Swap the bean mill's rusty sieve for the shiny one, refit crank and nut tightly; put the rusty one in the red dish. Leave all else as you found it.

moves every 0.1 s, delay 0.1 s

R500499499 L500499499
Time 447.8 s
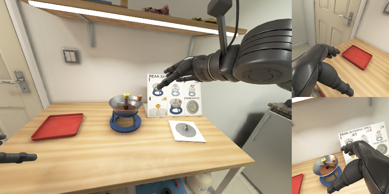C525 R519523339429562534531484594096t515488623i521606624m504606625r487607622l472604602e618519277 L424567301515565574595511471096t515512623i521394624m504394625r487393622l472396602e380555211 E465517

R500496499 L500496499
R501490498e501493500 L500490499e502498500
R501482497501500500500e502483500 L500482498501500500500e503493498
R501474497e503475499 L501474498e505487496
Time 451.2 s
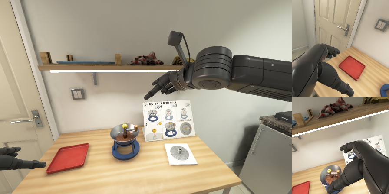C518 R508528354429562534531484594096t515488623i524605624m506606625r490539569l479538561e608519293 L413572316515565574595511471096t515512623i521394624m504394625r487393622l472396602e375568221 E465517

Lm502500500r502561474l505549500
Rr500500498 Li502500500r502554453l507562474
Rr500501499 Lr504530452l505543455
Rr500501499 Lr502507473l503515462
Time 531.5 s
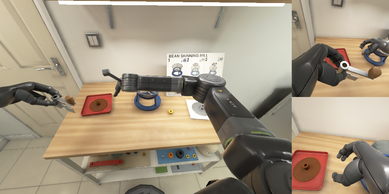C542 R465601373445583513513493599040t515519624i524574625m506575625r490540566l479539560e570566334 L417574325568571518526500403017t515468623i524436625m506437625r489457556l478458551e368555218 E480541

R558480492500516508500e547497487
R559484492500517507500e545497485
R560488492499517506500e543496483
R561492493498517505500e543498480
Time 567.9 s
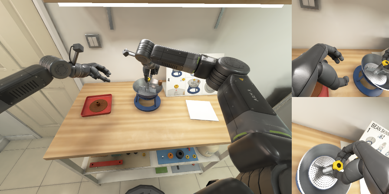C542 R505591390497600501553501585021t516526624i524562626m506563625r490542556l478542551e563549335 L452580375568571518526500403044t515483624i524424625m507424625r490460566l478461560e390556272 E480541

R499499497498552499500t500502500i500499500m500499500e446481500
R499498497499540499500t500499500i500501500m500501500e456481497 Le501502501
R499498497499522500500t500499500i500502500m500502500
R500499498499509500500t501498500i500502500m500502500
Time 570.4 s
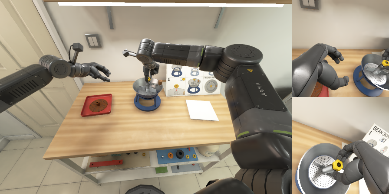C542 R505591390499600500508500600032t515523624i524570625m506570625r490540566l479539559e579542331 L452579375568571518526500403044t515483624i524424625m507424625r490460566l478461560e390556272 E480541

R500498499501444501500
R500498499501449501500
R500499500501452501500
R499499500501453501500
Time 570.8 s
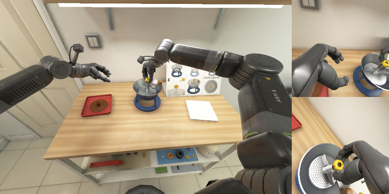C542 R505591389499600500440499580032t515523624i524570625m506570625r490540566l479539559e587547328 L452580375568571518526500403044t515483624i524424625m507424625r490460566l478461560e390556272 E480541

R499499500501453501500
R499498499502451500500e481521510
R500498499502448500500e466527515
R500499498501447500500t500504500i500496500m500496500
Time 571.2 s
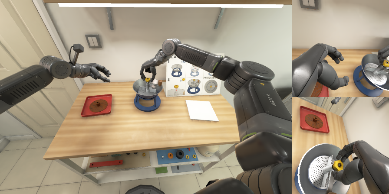C542 R505591390498600501404498529032t515523624i524570625m506570625r490540566l479539559e581555331 L452580375568571518526500403044t515483624i524424625m507424625r490460566l478461560e390556272 E480541

R499500498501450500500t500505500m500495500
R499499498501460500500i500496500m500495500
R499498497501476500500t500499500i500496500m500495500
Ri500496500m500501500
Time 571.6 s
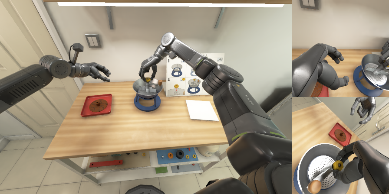C542 R505591389497600500405497469025t516526625i524566625m506566626r490540566l479539559e566556335 L452580375568571518526500403044t515483624i524424625m507424625r490460566l478461560e390556272 E480541

R500499498i500496500m500501500
R501499499500508499500i500495500
R500499500499526499500t500503500i500499500m500498500
R500499500499541500500t500509498i499498499m500495498r500501498l500500499
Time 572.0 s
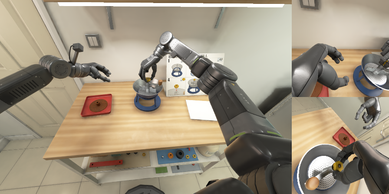C542 R505591389498600501404498472025t515524625i524562626m506566626r490540566l479539559e569557334 L452580375568571518526500403044t515483624i524424625m507424625r490460566l478461560e390556272 E480541

R501499499500538500500t501512497i499496498m500494498r500500497l501500497e540500489
R501499499500528501500i499495498r500500497
R500498499500520501500t501511498i499493498m500493498r500500497l501501497
R500498500500518501500t502512497i498492498m499492497r500500497l501501497
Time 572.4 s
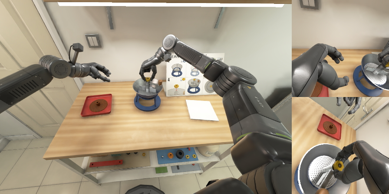C542 R505591389498600500401498517021t515528624i524563625m506565625r490540563l479539557e581557331 L452579375568571518526500403044t515483624i524424625m507424625r490460566l478461560e390556272 E480541

R500498499500517500500r500500497
R501498499500517500500i499493498m500494497r500500497l500500498
R501498500500518500500t501515496i499492497m500492497r500501497l500500498
R501499500499528500500t501513496m500493497l500500498
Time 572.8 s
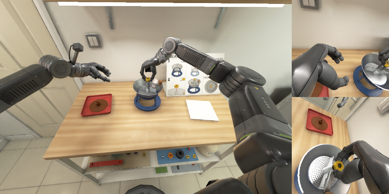C542 R505591389498600501408497539021t516528624i524562625m506564625r490540559l479540554e586556329 L452579375568570518526500403044t515483624i524424625m507424625r490460566l478461560e390556272 E480541

R501499499499539500500t501514496m500492497r500501498l500501498
R501499499499547500500t502516495i498491497m500491496r500501498
R501499499499552500500t502517495i498490497
R501499499499554500500m499490496r500501499l500501499
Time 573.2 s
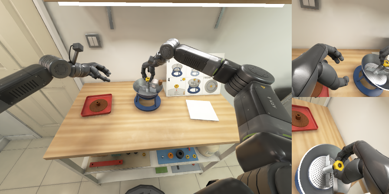C542 R505591390498600500439498579020t516528624i524562625m507565625r490541557l478541551e587553329 L452579375568570518526500403044t515483624i524424625m507424625r490460566l478461560e390556272 E480541

R502499499499558500500r499502499
R502499499499560500500
R502499499499562500500
R502498499498562500500e445494513
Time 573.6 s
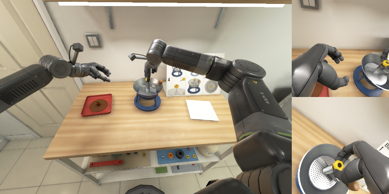C542 R505591390497600501511500599020t517528624i524563625m506564625r490543556l478542551e574550333 L452579375568570518526500403044t515483624i524424625m507424625r490460566l478461560e390556272 E480541

R502498498498562500500t499511497i498492497m500494498
R502499497498559499500t499508498i499495498m500496499e442488505
R502499497499553499500t500503500i500499500m500499500e446481501
R502498497499543499500t500501500i500501500m500501500e456479498
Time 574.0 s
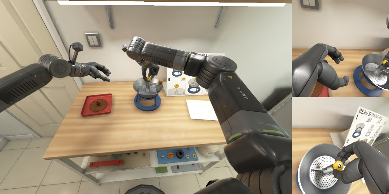C542 R506591390498600500579502561021t517527624i524562625m506564625r490543556l478542551e554546335 L452579375569570518526500403044t515483624i524424625m507424625r490460566l478461560e390556271 E480541

R502498497499526500500t500500499i500502501m500502500
R501498497500505500500t500499499i500502500m500502500e492492498
R501500499500477500500t500499500i500502500m500503500e520488498
R501500499501454500500t500497500i499503499m500503500e543484497
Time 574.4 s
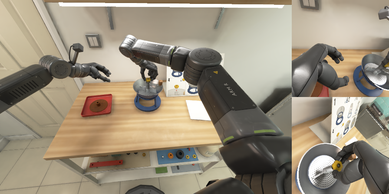C542 R506591389499600501593501538026t517525624i525566626m506566625r490543556l478542551e550542334 L452580375569570518526500403044t515483624i524424625m507424625r490460566l478461560e390556272 E480541

R501500499501441500500
R501499498501438500500i500501500
R500499499501438500500t499500500i500502500m500501500r500499502l500499501
R499498499501438500500t499501500i500502500m500501500r500498504l500499504
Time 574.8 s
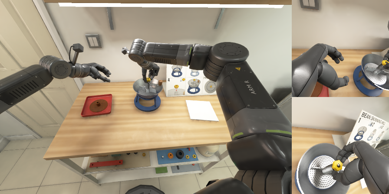C542 R506592390498600500542500591031t517522624i524568625m506569625r490543556l478542551e571540333 L452580375568571519526500403044t515483624i524424625m507424625r490460566l478461560e390556272 E480541

R499499499501438500500t498501500m500501500r500499503l500499503
R499498499501440501500m500501500l501498503
R499498499502445501500r501498504l501499504e528512490
R499497499502448501500l501499504
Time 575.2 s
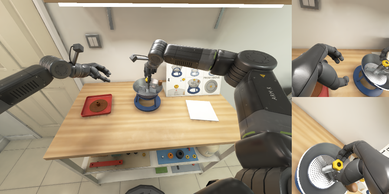C542 R505592390499600499464500593032t516523624i524570625m506570625r490542559l478539554e586545329 L452580375568571518526500403044t515483624i524424625m507424625r490460566l478461560e390556272 E480541

R499498499502451501500r500498504l501500504
R499498499501453501500r500500502
R499498499501453501500r500500502e489523507
R499497499501450501500l500500501e475530512
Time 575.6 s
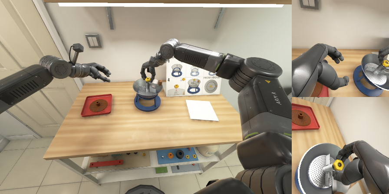C542 R505591390499600500415499553032t515523624i524570625m506570625r490540564l479539559e586551329 L452580375568571518526500403044t515483624i524424625m507424625r490460566l478461560e390556272 E480541

R499499499501447500500t500499500i500501500r500501502
R499499498501448500500t500504500i500496500m500496500
R499500497502452500500
R499499497501467500500m500496500
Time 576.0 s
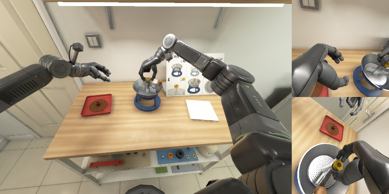C542 R505591389498600500401498488029t515525624i524568625m506568625r490540566l479539560e570557334 L452579375568571518526500403044t515483624i524424625m507424625r490460566l478461560e390556272 E480541

R500498498501483500500t500503500i499496500m500495500
Rt499498500i500496500
Ri500496500m500500501
R500499499500512499500t499501500i500501500m500499499
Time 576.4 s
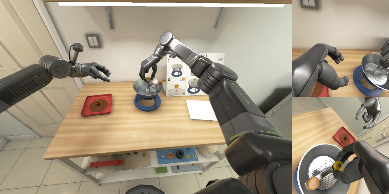C542 R505591389497600500406498466024t515525624i524564625m506565626r490540566l479539560e565556335 L452579375568571518526500403044t515483624i524424625m507424625r490460566l478461560e390556272 E480541

R500499500500532499500t500510498i499498499m500495498r500500498l500500499
R501499499499542500500t501516497i499495499m500492497r500500497l501500497
R501499499500535502500t501515496i499493498
R501499499500524501500t502515496i499492498m499491497r500500497l501500497
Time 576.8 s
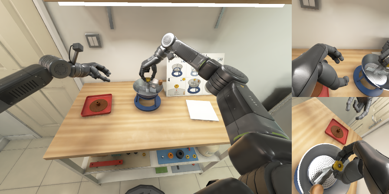C542 R505591389498600500400498504022t515528624i524564625m507565626r491540564l479539558e579558332 L452579375568571518526500403044t515483624i524424625m507424625r490460566l478461560e390556272 E480541

R500499499500519500500t502516495i498491497m499489495r500500497l500500497
R500499499500518500500t502514496i498492498m499490496e513495495
R500498499500517501500t502516495i498491497m500489495r499500497l500500498
R501498499500517501500t501512497i499494498m500492497l500501498
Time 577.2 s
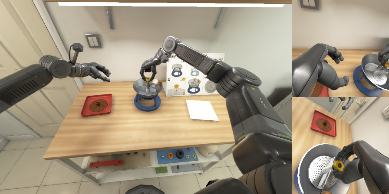C542 R505591389498600501405498530021t515528624i524564625m506565625r491540561l479539555e584557330 L452579375568570518526500403044t515483624i524424625m507424625r490460566l478461560e390556272 E480541

R501499499499521500500i499493498r500501497l500501498
R501499499499531500500t501513497l500501498
R501499499499542500500t501515496i499492498m499490497r500501498
R501499499499548500500t501517495i498491497m499489496l500501499
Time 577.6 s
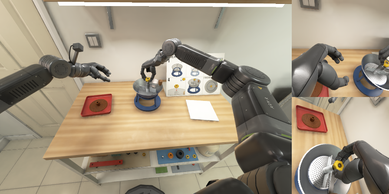C542 R505591389498600500420498560021t515528624i524564625m506565625r490541558l479540552e588554328 L452579375568570518526500403044t515483624i524424625m507424625r490460566l478461560e390556272 E480541

R501499499499552500500i498490497r499501499l500501499
R501499499499554500500l500501499
R502499499499558500500r500501499
R502499499499561499500
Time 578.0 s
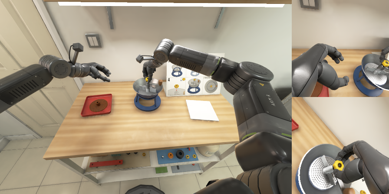C542 R505591390497600500477499597021t516529624i524564625m506565625r490542557l478542551e582551331 L452579375568570518526500403044t515483624i524424625m507424625r490460566l478461560e390556272 E480541

R502499499499562499500e449493514
R502499498498562500500t499514496i499492498m500491497r500501499
R502499498498562500500t498511497i499493498m500493497e442493508
R502500497498559500500t499506499i499497499m500496499e442486504
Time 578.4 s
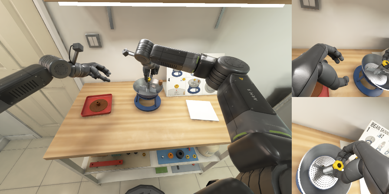C542 R506591390497600501555501584021t516528624i524564625m506564625r490543556l478542551e563549335 L452580375569570518526500403044t515483624i524424625m507424625r490460566l478461560e390556272 E480541

R502499497499551499500t500501500i499500500m500499500r500499500e448480500
R502499497499537499500t500500499i500501500m500501500e461484498
R501499497499520500500t500500499i500502500m500502500
Rt500499500i500503500m500503500
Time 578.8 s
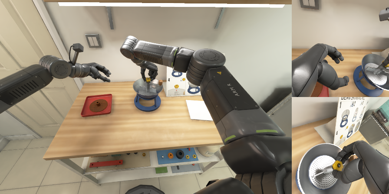C542 R506591390498600501593501536025t517525624i524565625m506565625r490542556l478542551e548543334 L452580375569570518526500403044t515483624i524424625m507424625r490460566l478461560e390556271 E480541

Rt500499500i500502500m500503500
Rt499498500i500503500m500503500
Rt499498500i500502500
hold
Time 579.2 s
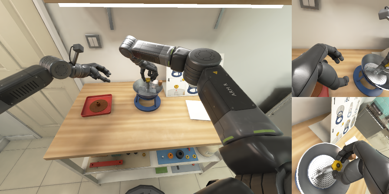C542 R506592390498600500594502534031t517523624i524569625m506569625r490542556l478542551e547544335 L452580375568571518526500403044t515483624i524424625m507424625r490460566l478461560e390556272 E480541

Rt499500500m500502500r500498502l500499503
R500499499r500499506
Ri500501500r500499505l501498506
R500499499t499500500l501499503
Rr500501504
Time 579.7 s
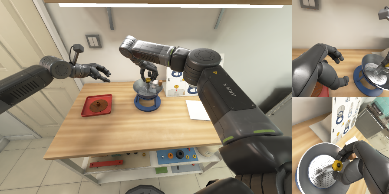C542 R505592390498600500594502534032t516523624i524570625m506571625r490540561l478540555e547544335 L452580375568570518526500403044t515483624i524424625m507424625r490460566l478461560e390556272 E480541

Rl500500502
hold
Rr500500502
R501499499501499500500l500500502e500493498
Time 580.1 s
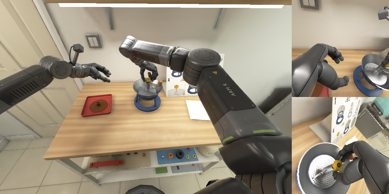C542 R505592390498600500594502534032t515523624i524570625m506571625r490541564l478540558e547544335 L452580375568570518526500403044t515483624i524424625m507424625r490460566l478461560e390556272 E480541

R501499499501481500500r500499501e516487499
R501498499501459500500
R501498499501444500500
R501499498501439500500
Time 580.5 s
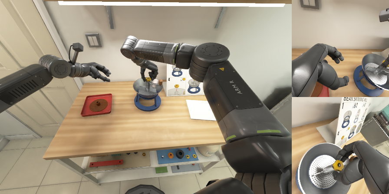C542 R506591390498600501577501563033t515523624i524570625m506571625r490540566l478540559e559539334 L452579375569570518526500403044t515483624i524424625m507424625r490460566l478461560e390556272 E480541

R501499499501438500500
R500498499502438500500
R500499499502440500500e548511488
R500499499502441500500
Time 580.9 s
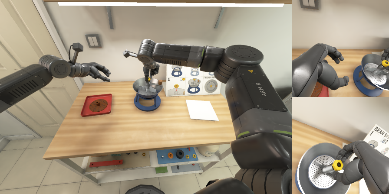C542 R505591390499600500506500600033t515523624i524570625m506571625r490540566l478540559e579542330 L452579375568571518526500403044t515483624i524424625m507424625r490460566l478461560e390556272 E480541

R500498499501445501500
R500498500501449501500
R499498500501453501500e509511498
R499499500501453501500
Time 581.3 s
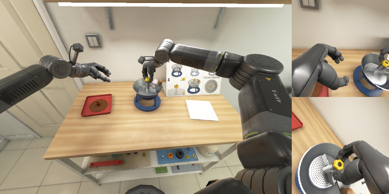C542 R505591390499600500438499579033t515523624i524570625m506571625r490540566l478540559e588547328 L452580375568571518526500403044t515483624i524424625m507424625r490460566l478461560e390556272 E480541

R499498499501453501500
R499498499501451500500e478527511
R500498499502447500500e465528515
R499500498501447500500t500504500i500495500m500495500
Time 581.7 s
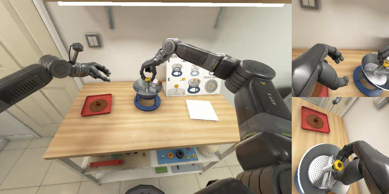C542 R505591390498600500404498527033t515523624i524570625m506571625r490540566l478540559e581556331 L452580375568571519526500403044t515483624i524424625m507424625r490460566l478461560e390556272 E480541

R499501498501451500500
R499499498501462500500t500504500i500495500m500495500
R500498497501479500500t500504500m501500500
Rt500503499i499498499m500498499
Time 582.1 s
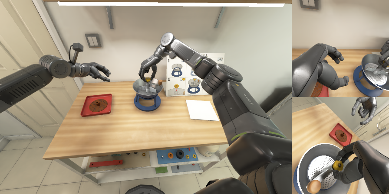C542 R505591389497600500405497469025t515526624i524566626m506566626r490540566l478540559e566556335 L452579375568571518526500403044t515483624i524424625m507424625r490460566l478461560e390556271 E480541

Rt500511497i499495498m500495498r500500498l501500498
R500499499500509499500t501518495i499492498m500491497r500500497
R499499500500528499500t502518495i499491498m500491497l501500497
R500498500499542500500t502518495m499490497r500500497
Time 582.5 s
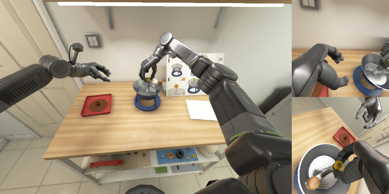C542 R505591389498600500404498473021t515528624i524564625m507565625r490540564l479540558e570557334 L452579375568571518526500403044t515483624i524424625m507424625r490460566l478461560e390556272 E480541

R500498499500538501500t501519494i498491497r500500497l500500498
R500499499500526501500m499490496l500500498
R500499500500519501500r500500497l500501498
R500499500500517500500e511496496
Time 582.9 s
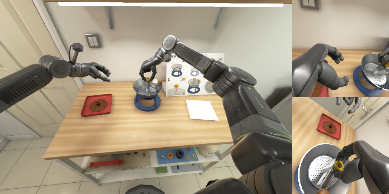C542 R505591389498600501402498517020t516529624i524563625m506565625r491540561l479540555e581558331 L452579375568571518526500403044t515483624i524424625m507424625r490460566l478461560e390556272 E480541

R500498500500517500500r500501497l500501498
R500498500500517500500
R500498500500519500500
R501499500499529500500t500518494i499492498r499501499l500501498
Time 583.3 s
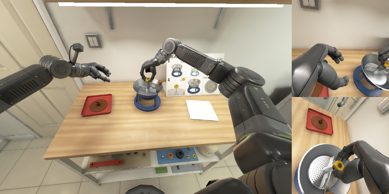C542 R505592390498600501408498539020t516529624i524563625m506564625r491541558l479541553e585557330 L452580375568571518526500403044t515483624i524424625m507424625r490460566l478461560e390556272 E480541

R501499500499541500500
R501499500499549500500
R501499500499552500500r500501499
R501499500499554500500
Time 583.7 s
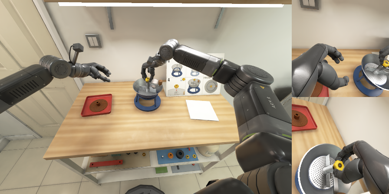C542 R505592390498600500441499581020t516529624i524563625m506565625r490542557l478542551e587553329 L452580375568570518526500403044t515483624i524424625m507424625r490460566l478461560e390556272 E480541

R502499499499557500500
R502499499499559500500e461490513
R502499499499561500500
R502499499499563500500t498518494
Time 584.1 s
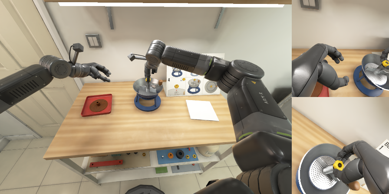C542 R505591390497600500513500599020t516529624i524563625m506565625r490543556l478542551e574550333 L452580375569570518526500403044t515483624i524424625m507424625r490460566l478461560e390556272 E480541

R503499498499562500500e441496510
R503499497498560500500t499512497i499495499m500494498e442488505
R503499497498552500500t500503500i500499500m500499500e449481500
R502499497499540500500t501500500i500501500m500501500e459483498
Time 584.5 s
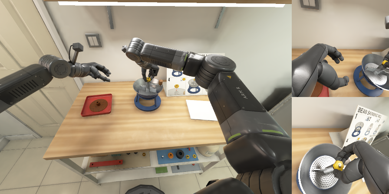C542 R506591390498600501581501559021t516528624i524563625m506564625r490543556l478542551e554546335 L452579375569570518526500403044t515483624i524424625m507424625r490460566l478461560e390556271 E480541

R502499497499523500500t500499500i500502500m500502500
R501499497500502500500t500499499i500503500m500502500e495492498
R501499498500474500500t499499499i500503500m500503500e522485498
R501499499500452500500t499498500i500503500m500503500
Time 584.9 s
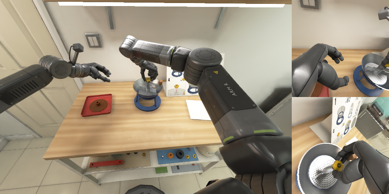C542 R506592390498600501592501539026t517525624i525567625m506567625r490543556l478542551e551541334 L452580375569570518526500403044t515483624i524424625m507424625r490460566l478461560e390556271 E480541

R501500499500441500500t499498500
R501499499501438500500t499498500i500501500
R500499499501438500500t500499500
R499498499501438500500t499500500i499501500m500501500r500498503l500499501
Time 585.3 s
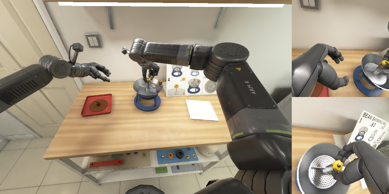C542 R506592390498600500540500592031t516523624i525569625m506569625r490543556l478542551e571540332 L452579375568570519526500403044t515483624i524424625m507424625r490460566l478461560e390556272 E480541

R499498499501439501500r500498506l501498505e545510488
R499498498502440501500r500498505l500498504
R499498498502444501500l500500504
R499498499502449501500r500500502l500499504
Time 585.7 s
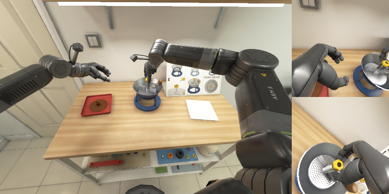C542 R505591389499600500463500593032t515523624i524570625m506570625r490540561l478540555e586545328 L452579375568571518526500403044t515483624i524424625m507424625r490460566l478461560e390556272 E480541

R499498500501451501500r500500502l501499504
R499498499501453501500r500500502
R499497499501452501500r500500502
R499498499502450501500r500500502e475527512
